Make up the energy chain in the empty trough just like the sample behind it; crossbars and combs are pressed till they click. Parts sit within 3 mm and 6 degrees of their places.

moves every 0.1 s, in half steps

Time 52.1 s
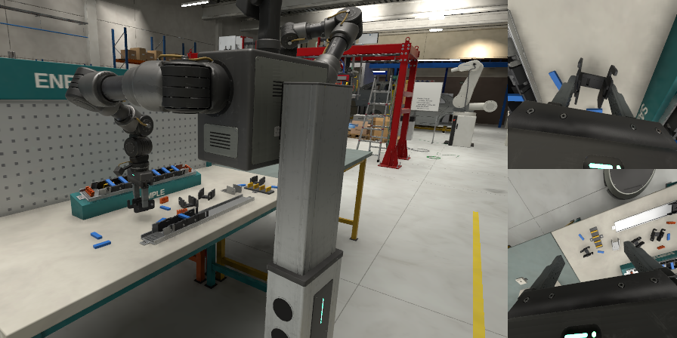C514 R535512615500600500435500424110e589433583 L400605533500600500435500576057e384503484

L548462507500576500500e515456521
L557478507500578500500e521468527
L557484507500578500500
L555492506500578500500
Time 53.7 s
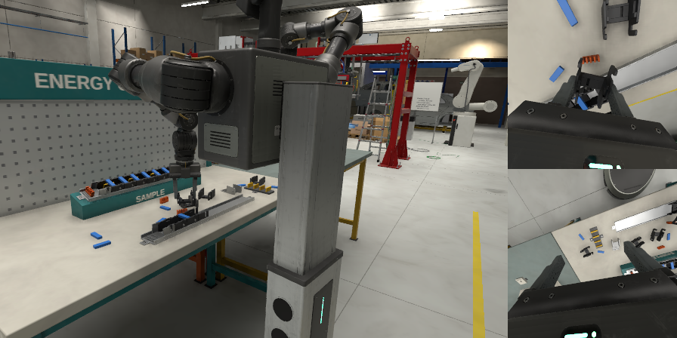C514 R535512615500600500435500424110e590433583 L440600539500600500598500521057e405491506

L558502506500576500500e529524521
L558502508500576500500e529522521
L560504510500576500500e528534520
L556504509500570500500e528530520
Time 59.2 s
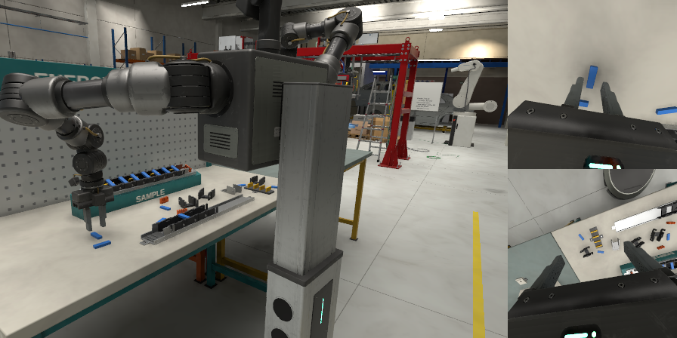C514 R535512615500600500435500424110e589433583 L376613492501600500562499578033e368511441

hold
hold
hold
L503508499
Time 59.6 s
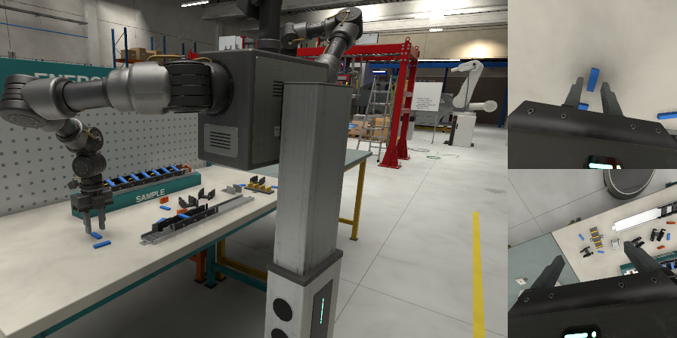C514 R535512615500600500435500424110e589433583 L376614492500600500561499579033e369511441

L503518499
L503522499
L500520500
L500514500
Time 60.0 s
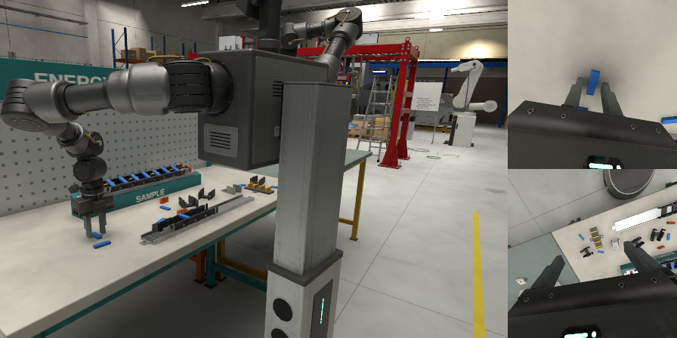C514 R535512615500600500435500424110e589433583 L376618492500600500561500579033e369513442

L500510500
hold
hold
hold
L500500500500500500467
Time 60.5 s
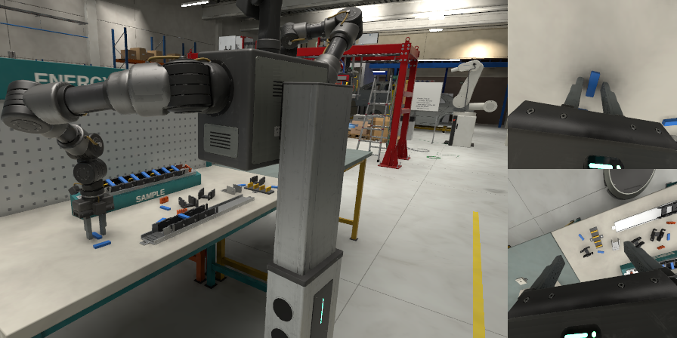C514 R535512615500600500435500424110e590433583 L376619492500600500561499579033e369514442

hold
hold
hold
hold
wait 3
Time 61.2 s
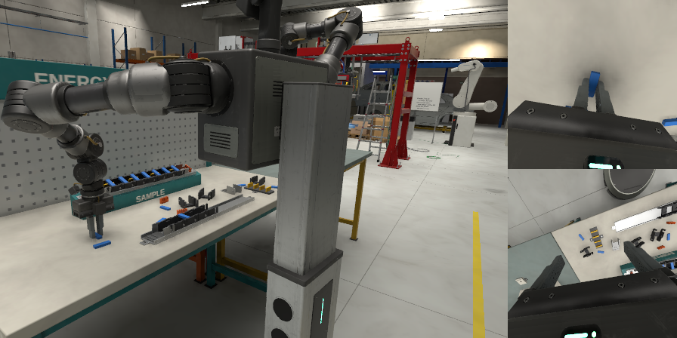C514 R535512615500600500435500424110e590433583 L376619492500600500561499579014e369514442

L500478500
L503454502
L522430514
L545428526
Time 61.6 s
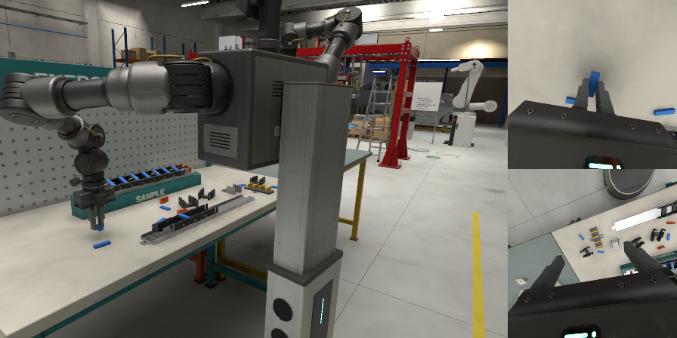C514 R535512615500600500435500424110e589433583 L377612492500600501561499579014e368510441

L572442543499498502500
L590464552
L600486558498498499500e519500586
L601496561e527504595
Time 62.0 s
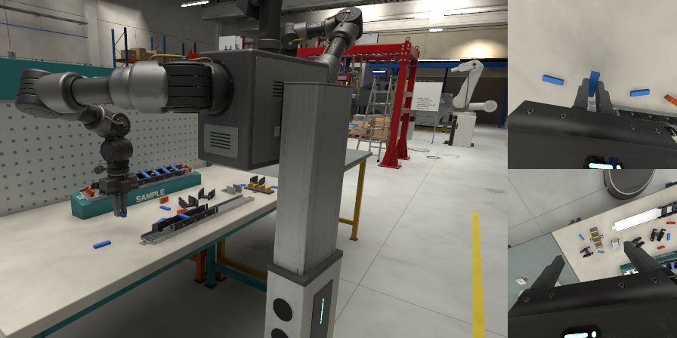C514 R535512615500600500435500424110e589433583 L395604503500600500560500580014e370507453

L603500562
L604500561500498500500
L606500560
L602500559500496500500
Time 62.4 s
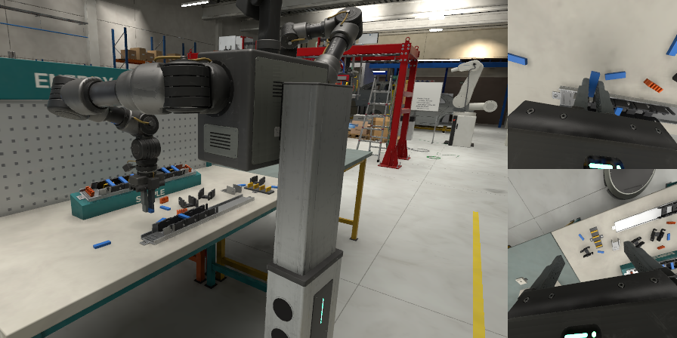C514 R535512615500600500435500424110e589433583 L412604514500600500559500581014e377509472

L605500562e560500599
L604500561e570486603
L604500561500498500500e574488596
L602500559e578500587
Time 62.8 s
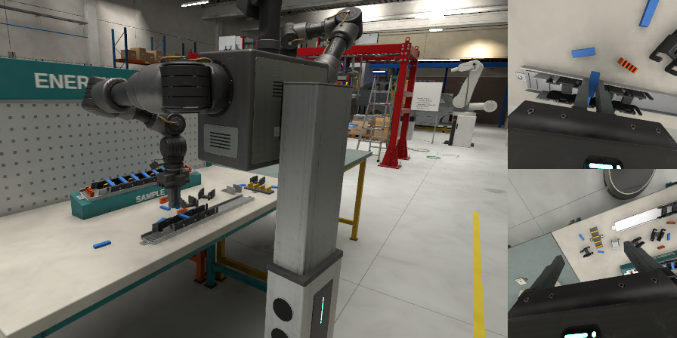C514 R535512615500600500435500424110e589433583 L434604527500600500557500582014e390508491

L602500559
L599502557501498498500
L588506551
L572512543
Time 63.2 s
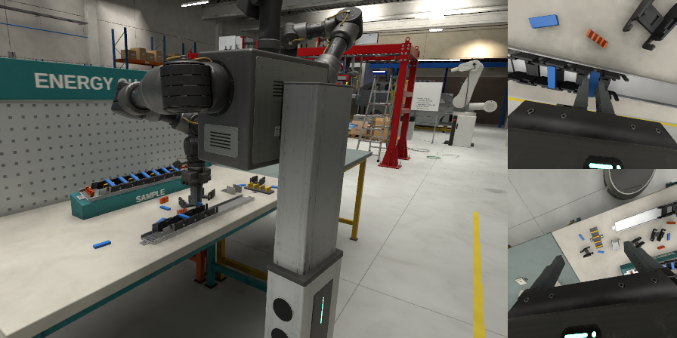C514 R535512615500600500435500424110e589433583 L452605538501600500557500582014e405511505

L552518530502500501500
L530520519
L515516507
hold
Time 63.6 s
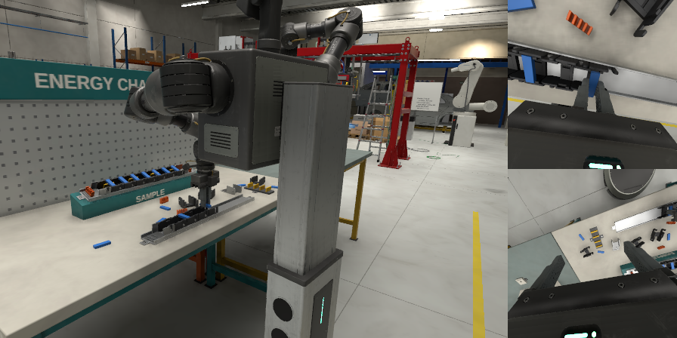C514 R535512615500600500435500424110e589433583 L458608542500600500556500583014e412514510

hold
L498500499
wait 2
L501502498
L501506498500498500500
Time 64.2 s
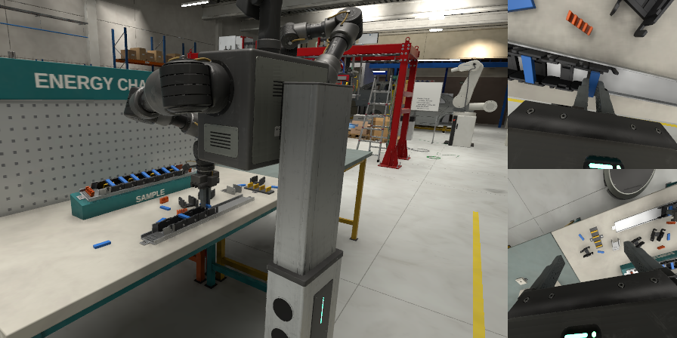C514 R535512615500600500435500424110e590433583 L457608541500600500556500583014e412514510

L501508498
L500508500
L500508500
L500508500
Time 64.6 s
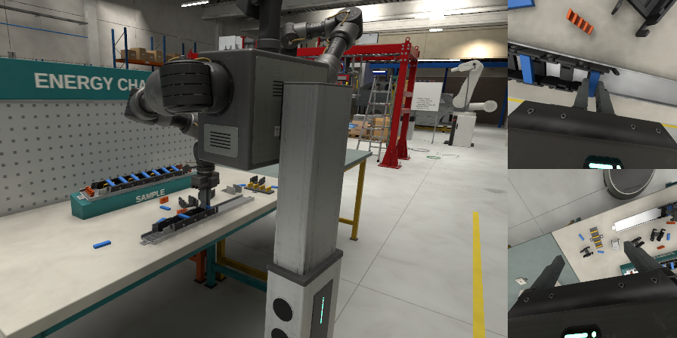C514 R535512615500600500435500424110e590433583 L458609541500600500556500583014e413515510

hold
hold
L500502500
L502496501
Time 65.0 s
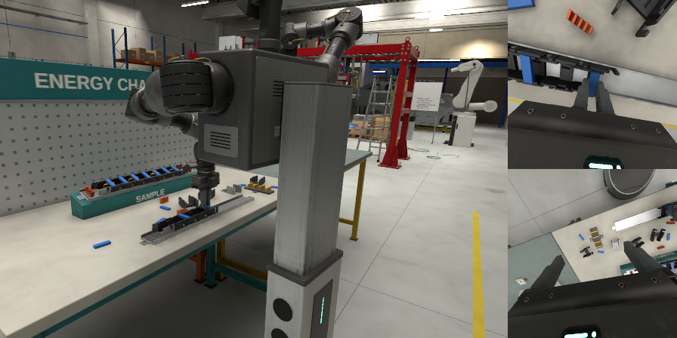C514 R535512615500600500435500424110e590433583 L458609541500600500556500583014e413515510

hold
hold
L498502499
L498504499
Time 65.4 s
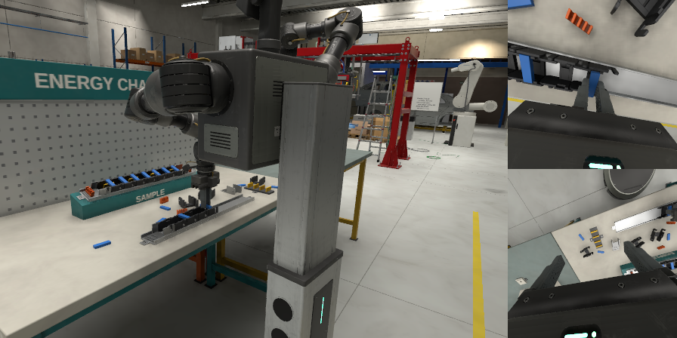C514 R535512615500600500435500424110e589433583 L458609541500600500556500583014e413515510

L498508499
L500508500
hold
L500502500500502500500
